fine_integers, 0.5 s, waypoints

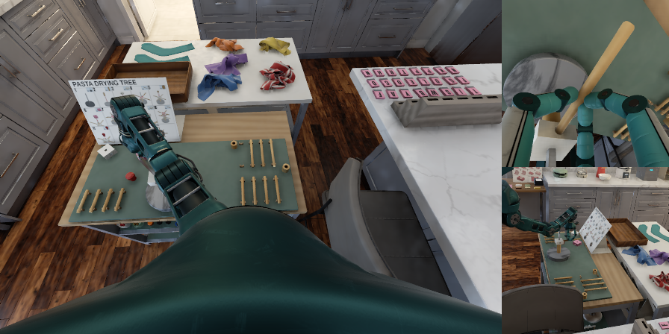R 516 342 156, 3 -26 -97, 12 -96 26, 6, tips 0 -19 152, 6 4 147, -7 4 147. Base. Head -2 60. Camera 97 -2 764, 50 -2 -86, -4 -100 0
51559,34151,15633,28718,1752,251,583,0,-1851,15175,642,370,14694,-670,387,14686,0,0,0,-368,10437

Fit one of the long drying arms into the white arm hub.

50434,34177,15497,28641,1928,-131,0,0,-323,14441,-297,-179,14110,151,-52,14202,1,0,4,-368,10437
